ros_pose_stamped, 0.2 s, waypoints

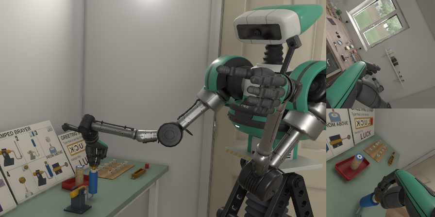R 402 -583 147, 1 0 -100, -70 -72 -1, 0, tips 27 52 117, 22 56 124, 6 59 124, -10 43 56, -22 42 51. L 473 417 610, 98 -9 15, -11 -98 14, 96, tips 15 12 123, 21 -106 124, 4 -106 125, -13 -107 122, -28 -104 102. Base. Camera 944 1006 658, -47 -87 -15, -88 47 5
right_pose: {position: {x: 0.4016, y: -0.5833, z: 0.1472}, orientation: {x: -0.927, y: 0.376, z: -0.005, w: 0.004}}
right_gripper: {position: 0.0000}
right_thumb: {thumb_x: 0.0269, thumb_y: 0.0516, thumb_z: 0.1172}
right_index: {index_x: 0.0221, index_y: 0.0560, index_z: 0.1241}
right_middle: {middle_x: 0.0057, middle_y: 0.0586, middle_z: 0.1244}
right_ring: {ring_x: -0.0104, ring_y: 0.0429, ring_z: 0.0558}
right_little: {little_x: -0.0221, little_y: 0.0416, little_z: 0.0509}
left_pose: {position: {x: 0.4730, y: 0.4165, z: 0.6103}, orientation: {x: 0.651, y: 0.014, z: 0.754, w: 0.088}}
left_gripper: {position: 0.0960}
left_thumb: {thumb_x: 0.0150, thumb_y: 0.0120, thumb_z: 0.1231}
left_index: {index_x: 0.0211, index_y: -0.1056, index_z: 0.1242}
left_middle: {middle_x: 0.0040, middle_y: -0.1062, middle_z: 0.1253}
left_ring: {ring_x: -0.0126, ring_y: -0.1069, ring_z: 0.1215}
left_little: {little_x: -0.0281, little_y: -0.1044, little_z: 0.1022}
base: {forward: 0.0000, left: 0.0000, turn_left: 0.000}

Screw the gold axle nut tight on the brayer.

right_pose: {position: {x: 0.4047, y: -0.5768, z: 0.1474}, orientation: {x: -0.927, y: 0.374, z: -0.004, w: 0.007}}
right_gripper: {position: 0.0004}
right_thumb: {thumb_x: 0.0205, thumb_y: 0.0583, thumb_z: 0.1138}
right_index: {index_x: 0.0214, index_y: 0.0462, index_z: 0.1201}
right_middle: {middle_x: 0.0056, middle_y: 0.0472, middle_z: 0.1189}
right_ring: {ring_x: -0.0102, ring_y: 0.0424, ring_z: 0.0560}
right_little: {little_x: -0.0215, little_y: 0.0412, little_z: 0.0512}
left_pose: {position: {x: 0.4751, y: 0.4196, z: 0.6085}, orientation: {x: 0.652, y: 0.015, z: 0.753, w: 0.089}}
base: {forward: 0.0001, left: 0.0002, turn_left: 0.000}
